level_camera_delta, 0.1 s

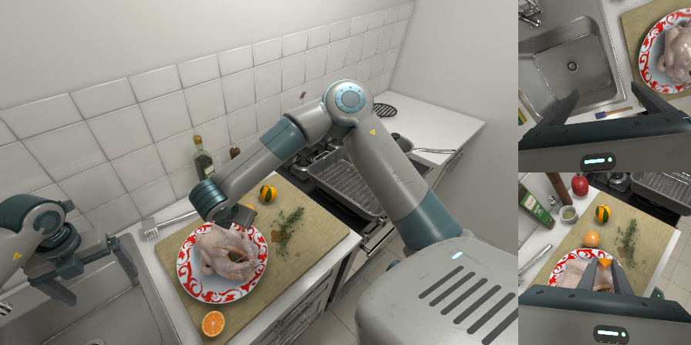R -72 592 453, 17 86 48, 89 8 -46, 32. L -397 568 250, 0 100 0, 88 0 48, 126. Base. Camera 788, -3 67 74, 100 4 0

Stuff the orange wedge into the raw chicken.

R485503464508484490498 L500500500500500500500 B500500500
